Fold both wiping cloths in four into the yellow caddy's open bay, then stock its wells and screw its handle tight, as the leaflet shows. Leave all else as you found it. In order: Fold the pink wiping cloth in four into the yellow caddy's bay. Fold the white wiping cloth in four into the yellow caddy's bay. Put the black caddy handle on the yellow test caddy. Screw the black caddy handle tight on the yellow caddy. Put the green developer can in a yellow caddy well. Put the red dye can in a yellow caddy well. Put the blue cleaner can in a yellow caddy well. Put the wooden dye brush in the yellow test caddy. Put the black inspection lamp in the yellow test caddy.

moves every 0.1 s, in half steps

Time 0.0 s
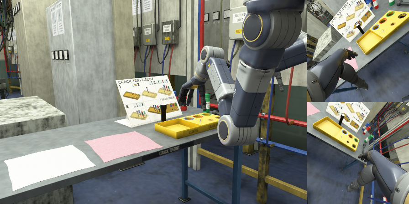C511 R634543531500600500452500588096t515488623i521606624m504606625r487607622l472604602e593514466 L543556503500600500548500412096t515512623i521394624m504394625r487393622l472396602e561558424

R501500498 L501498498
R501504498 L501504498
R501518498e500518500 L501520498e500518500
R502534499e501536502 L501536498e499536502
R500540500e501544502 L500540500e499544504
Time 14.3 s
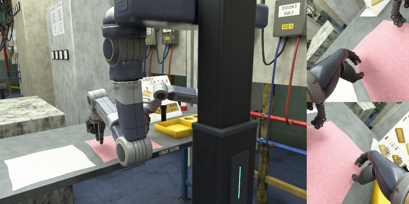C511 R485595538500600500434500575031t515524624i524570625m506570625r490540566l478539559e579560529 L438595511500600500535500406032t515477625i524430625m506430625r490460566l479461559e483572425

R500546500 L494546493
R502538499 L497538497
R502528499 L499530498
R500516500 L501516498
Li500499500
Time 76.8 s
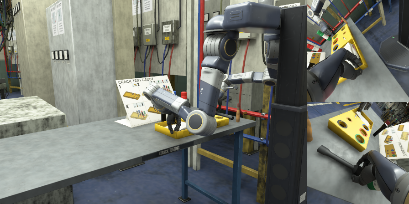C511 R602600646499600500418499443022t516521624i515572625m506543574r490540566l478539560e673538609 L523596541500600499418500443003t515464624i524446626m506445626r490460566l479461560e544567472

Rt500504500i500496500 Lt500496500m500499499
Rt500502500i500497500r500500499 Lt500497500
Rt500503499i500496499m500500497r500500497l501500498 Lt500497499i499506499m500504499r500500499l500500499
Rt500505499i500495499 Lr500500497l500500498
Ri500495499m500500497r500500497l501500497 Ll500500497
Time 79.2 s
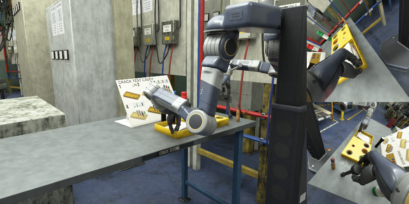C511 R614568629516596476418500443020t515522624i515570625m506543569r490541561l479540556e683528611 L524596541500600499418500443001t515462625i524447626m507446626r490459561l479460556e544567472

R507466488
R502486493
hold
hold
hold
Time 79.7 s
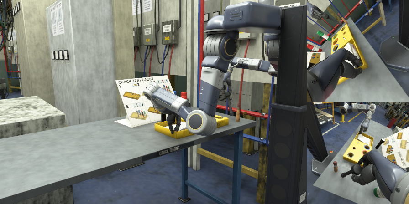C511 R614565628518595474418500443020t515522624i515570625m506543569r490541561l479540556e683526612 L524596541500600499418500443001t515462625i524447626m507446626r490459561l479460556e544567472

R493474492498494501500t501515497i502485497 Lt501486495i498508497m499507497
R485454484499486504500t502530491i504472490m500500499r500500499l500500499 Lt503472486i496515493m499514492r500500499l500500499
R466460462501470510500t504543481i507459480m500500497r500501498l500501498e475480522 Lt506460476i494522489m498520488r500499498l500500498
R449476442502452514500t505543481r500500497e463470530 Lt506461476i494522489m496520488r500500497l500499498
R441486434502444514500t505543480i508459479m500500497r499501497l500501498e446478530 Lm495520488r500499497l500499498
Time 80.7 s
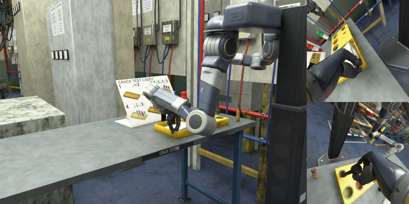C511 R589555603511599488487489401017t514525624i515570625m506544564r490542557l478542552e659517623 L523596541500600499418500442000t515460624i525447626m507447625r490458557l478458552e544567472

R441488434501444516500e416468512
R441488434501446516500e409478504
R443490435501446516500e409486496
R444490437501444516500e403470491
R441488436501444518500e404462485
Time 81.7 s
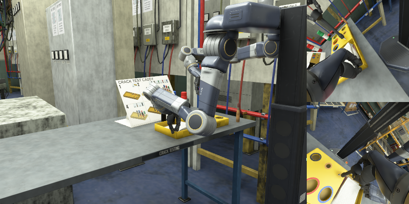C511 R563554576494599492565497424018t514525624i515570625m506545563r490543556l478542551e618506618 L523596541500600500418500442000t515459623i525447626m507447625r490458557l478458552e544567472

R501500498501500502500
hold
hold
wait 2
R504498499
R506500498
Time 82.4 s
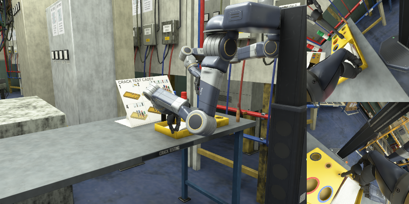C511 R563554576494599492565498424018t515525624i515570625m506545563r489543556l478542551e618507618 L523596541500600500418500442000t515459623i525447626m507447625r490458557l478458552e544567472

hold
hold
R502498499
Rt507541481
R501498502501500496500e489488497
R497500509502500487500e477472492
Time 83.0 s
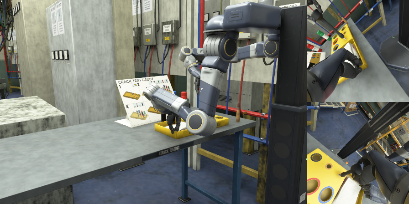C511 R564554577495600492565497424018t516525624i515570625m506545563r489543556l478542551e618506618 L523596541500600500418500442000t515460623i525447626m507447625r490458557l478458552e544567472

R495500512502500487500e472474490
R497500505502500493500
hold
hold
hold
hold
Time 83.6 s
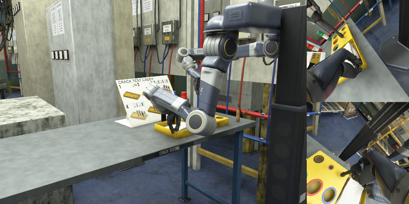C511 R563554578501600493564494424018t517525624i515570625m506545563r489543556l478542551e615502617 L523596541500600500418500442000t515459623i524447626m507447625r490457556l478458551e544567472

hold
Li493523488m497520487r500499499l500500499
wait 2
R501500498t503541481
R499502496
R499502496
R499502498
R502504499
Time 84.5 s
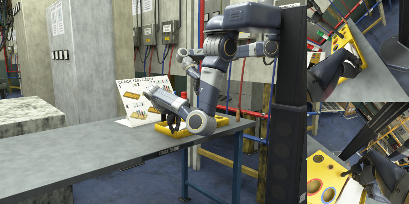C511 R563555578501600493564494424018t516525624i515570625m506545563r489543556l478542551e615503617 L523596541500600500418500443000t515459623i524447626m507447625r490457556l478458551e544567472

R502506499
R502506499
R501506498
R501504498
hold
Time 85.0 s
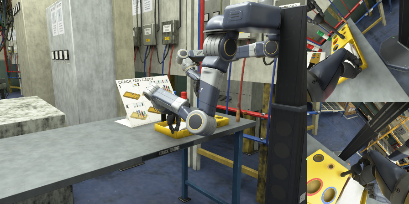C511 R562557578501600493564494424018t516525624i515570625m506545563r489543556l478542551e614504617 L523596541500600500418500443000t515459623i524447626m507447625r490457556l478458551e544567472

hold
R502504499
R502510499
R503512497
R503508497500506500500
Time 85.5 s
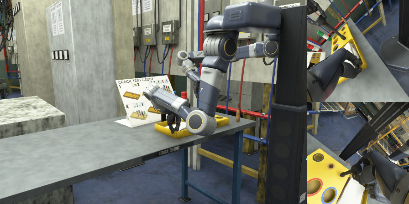C511 R563559577501600493564494424017t515527623i515572625m506545563r489543556l478542551e615505616 L523596541500600500418500442000t515459623i524447626m507447625r490457556l478458551e544567472

R504504501500534500500e527502515
R506502505500564500500t506538483i508454477
R507502504500578500500
R507502504500580500500e587518526
R507502502500580500500e588508522
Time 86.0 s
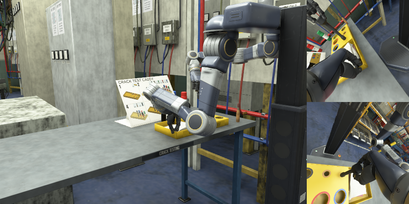C511 R563559578497600494509494401017t514528623i515573625m506545563r489543556l478542551e630508622 L523596541500600500418500443000t515459623i524447626m507447625r490457556l478458551e544567472

R507502502498582501500
R509502502498582501500e593502512 Lt507463478m497521487
R509500502500582500500e586488508
R508500500500582500500e578480504
R508500498498580501500t507535484i509452477e565464502
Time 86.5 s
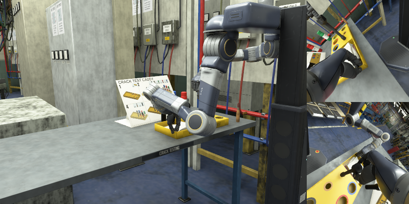C511 R564559578494600497438494422016t514529623i515574625m506545563r489543556l478542551e652506625 L523596541500600500418500443000t515460623i524447626m507447625r490457556l478458551e544567472

R506502498499572502500e546446501
R506502498501564502500e518422499
R506500498500560500500e503406497
R508502498500554500500
R507502496500548500500
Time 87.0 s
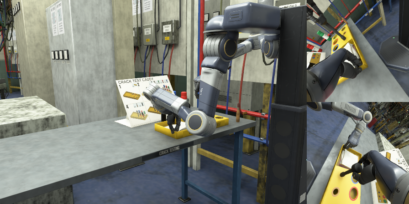C511 R564559578493600501406494466016t517529623i514574625m506545563r489543556l478542551e656486625 L523596541501600500418500443000t515459623i524447626m507447625r490457556l478458551e544567472

R507502496500548500500t503535485
R507502496500558500500
R505502494500570500500e467566510
R503500495500578500500
R501500496501582502500t503533485i510450476
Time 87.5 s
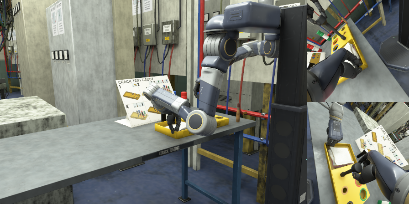C511 R565559577495600504404494526016t516530623i514575625m506545563r489543556l478542551e648497626 L523596541500600500418500443000t515460624i524447626m507447625r490457556l478458551e544567472

R501500496501584502500e391550484
R501500496500582500500
R499500498502582499500e385536463
R499500498502578499500e391508457
R501500498502554499500e426488468
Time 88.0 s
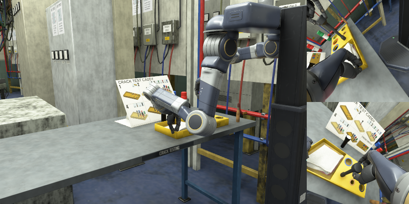C511 R564559576498600506442494581016t516529623i514574625m506545563r489543556l478542551e620507619 L523596541500600500418500443000t515460624i524447626m507447625r490457556l478458551e544567472

hold
R504500499502504499500
hold
Rt501530488i507457482
Rt500513496i503480496
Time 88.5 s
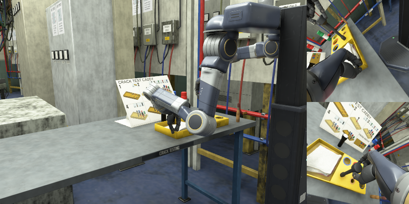C511 R564559576499600507450493586016t516529623i515574625m506545563r489543556l478542551e615506617 L523596541500600500418500443000t515460624i524447626m507447625r490457556l478458551e544567472

R502500499t500499500i499500500e498484501
R502500499t500499500i499502500e498482501
Rt500498500i499503500
Rt500497500i500504500
Rt499486500i500509500m500499504r500498503l501498502
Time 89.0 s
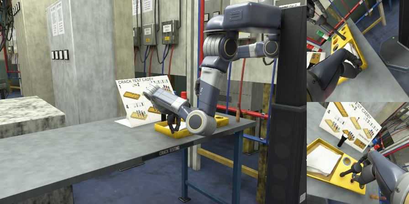C511 R564559576499600507450493586023t516524624i514579625m506545563r489543556l478542551e615504617 L523596541500600500418500443000t515460624i524447626m507447625r490457556l478458551e544567472

Ri500507500m500498507r501497504l500499503
Rt499492501i500501500m500498507r500498506l501498506
Ri501496500m500500506r500499505l500499504
Rm500500504r500500503l500500502
R502498499494500500500m500500503r500500502l500500502e510488505
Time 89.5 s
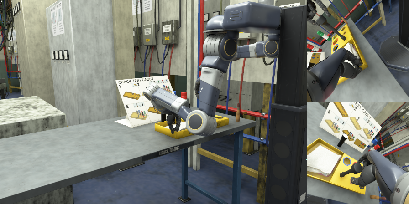C511 R564559576499600507450494586034t515513625i515580625m506543573r490540563l478540557e615504617 L523596541500600500418500443000t515460624i524447626m507447625r490457556l478458551e544567472

R501496502487498498500r500500502e525486514
R501496504489472497500r500500502
R502498501496438499500r500500502l501500501
R504500499498420501500
R503498497500416500500
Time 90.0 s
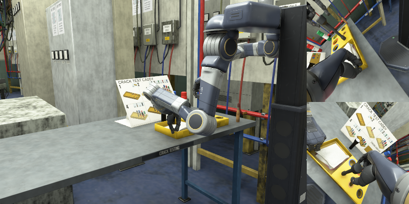C511 R564559576500600500417500555034t515513625i515580625m506543574r490540566l479540559e631500623 L523596541500600500418500443000t515460624i524447626m507447625r490457556l478458551e544567472

R502498499501416502500
R501498498501416502500e593470510 Le498502501
R501500498500420500500
R502500499498426501500
R500498500498430501500
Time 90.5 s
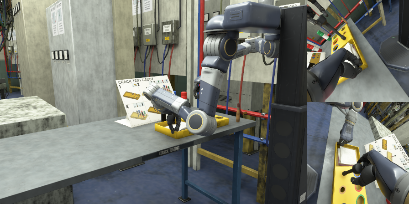C511 R565559576501600500401501485034t515513625i515580625m506543574r490540566l479540559e651491626 L523596541500600500418500443000t515460624i524447626m507447625r490457556l478458551e544567472

R500496500499436502500 Lt505463478
R499498498501438502500
R499500498500436500500e497528503
R499500498500432500500
R499498498498428501500
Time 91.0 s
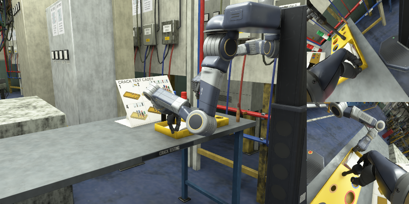C511 R564559577500600500428500431034t515513625i515580625m506543574r490540566l479540559e652495626 L523596541500600499418500443000t515460623i524447626m507447625r490457556l478458551e544567472

R501498498500422500500e456550498
R501500498500418500500
R499500496500416500500e431522493
R499500498502416501500
R501498498502416501500e416502483
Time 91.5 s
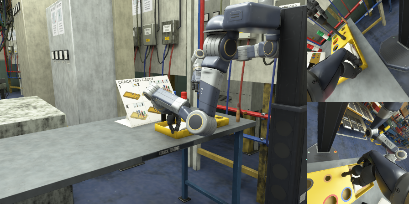C511 R564559577499600500497500400034t515513625i515580625m506543574r490540566l479540559e637504624 L523596541500600499418500443000t515460623i524447626m507447625r490457556l478458551e544567472

R501500498502416499500
R501500498502416499500e417492474
R501500498502430499500
R500498500502462499500
hold
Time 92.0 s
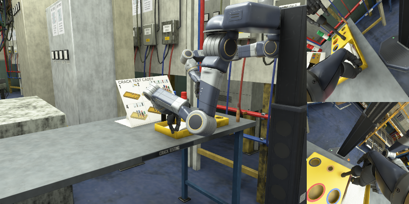C511 R564559576499600500550500414034t515513625i515580625m506543574r490540566l479540559e620503619 L523596541500600500418500443000t515459623i524447626m507447625r490457556l478458551e544567472

R502500499500500500500
hold
Rt500505500i500495500
hold
Rt500505500i500495500
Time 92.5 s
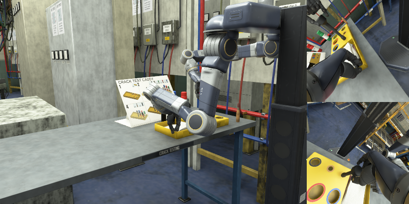C511 R564559576499600500551500414027t515517625i515576625m506543574r490540566l479540559e619503619 L523596541500600500418500443000t515460623i524447626m507447625r490457556l478458551e544567472

Rt500505500i500495500
Rt500505500i500495500
Rt500500499i500495500
Ri500495500
Rt500499500i500495500
Ri500499500
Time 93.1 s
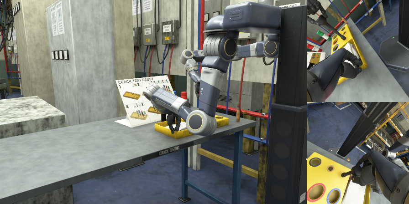C511 R564559576499600500551500414023t515518624i515568626m506543574r490540566l479540559e619503619 L523596541500600500418500443000t515460623i524447626m507447625r490457556l478458551e544567472

Rt501515497i501487496m500500499r500500499
Rt503532491i504471489m500500497r500500497l500500498
Rt505544482i508460479
Ri508460479m500500497r500500497l501500497
Rt505544482i509459479m500500497r500500497
Ri508459478m500500497r500500497l501501498
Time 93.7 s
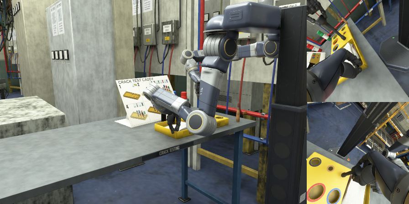C511 R564559577499600500550500414019t515522624i515567625m506543570r490540562l479540556e619503619 L523596541500600499418500443000t515460623i524447626m507447625r490457556l478458551e544567472

Rm500500497r500500497l500500498
R501500498500512500500
R503500497500544500500m500500497r500501497l500500498e538500516
R503500497500572500500
R504500499500582500500e580506524
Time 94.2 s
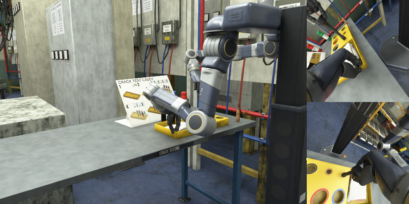C511 R564559576500600501523501403019t513522624i516567625m507543565r490541558l479540553e627503622 L523596541500600500418500443000t515460623i524447626m507447625r490457556l478458551e544567472

R502500499498584501500m500501498r500501498l500501499
R502500499498584501500e582498515
R502500499500584500500
R502500501500584500500t509542482m500501499r499502499l500501499e571472508
R502500501501584502500
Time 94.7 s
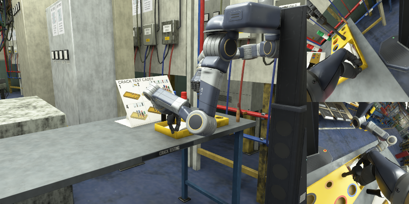C511 R564559576500600500448500415018t511523624i516568625m507545563r490542556l478541551e647501626 L523596541500600500418500443000t515460623i524447626m507447625r490457556l478458551e544567472

R504500501501580502500e544444500
R504500501500574500500e522412496
R505500503500564500500
R504500501502554499500t509539484e485412486
R504500501502550499500e476424484
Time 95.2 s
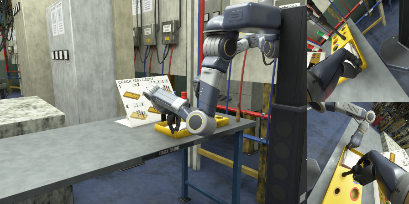C511 R564559576499600500407499463018t513525623i516570625m507545563r490543556l478542551e651480624 L523596541500600500418500443000t515460623i524447626m507447625r490457556l478458551e544567472

R506500500501552498500
R506500498499556498500
R506500498500562500500t507536484i508453477
R504500501502570499500
R504500501502580499500e431538500
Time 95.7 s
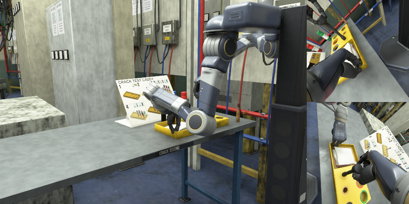C511 R564559576499600499402499517017t517527624i515572625m507545563r490543556l478542551e644483624 L523596541500600499418500443000t515460623i524447626m507447625r490457556l478458551e544567472

R504500499502584499500t504535485i509451476
R504498499501584498500e401526481 Lt506464479
R506498500501584498500
R506498500501582498500e410524470
R506498500501554498500
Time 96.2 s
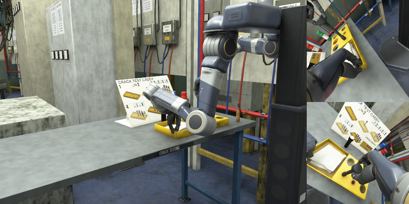C511 R563559576498600499436500577017t519527624i515572625m507545563r490543556l478542551e620491619 L523596541500600500418500443000t515460623i524447626m507447625r490457556l478458551e544567472

Rt500535485
R508498500501504498500
hold
hold
Rt499529489i507459483
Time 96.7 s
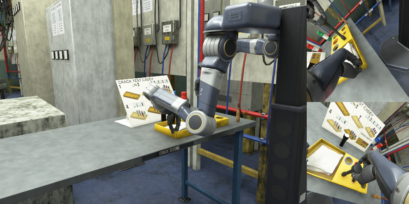C511 R563559576499600500449499586017t519527624i515572625m507545563r490543556l478542551e617492618 L523596541501600500418500443000t515460623i524447626m507447625r490457556l478458551e544567472

Rt499511497i502483496
Rt500499500i500501500
Rt500499500i500503500
Rt500498500i500503500
Rt500496500i500503500
Rt498488500i500509500m500499505r500499502l500500502
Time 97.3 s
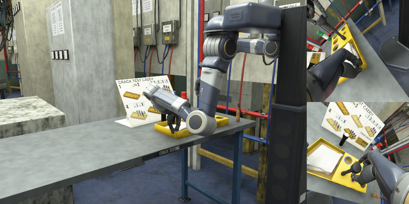C511 R564559576500600500449500586023t520523624i515576626m507545563r490543556l478542551e617492618 L523596541500600500418500443000t515460624i524447626m507447625r490457556l478458551e544567472

Rt497489500m500499506r500498506l501498505
Rt496493500i500503500m500500506r500499504l501497505
Ri500497500m500500506r501497504l501498504
Ri500497500m500499505r501498504l500500503
Rm500499504l500500502
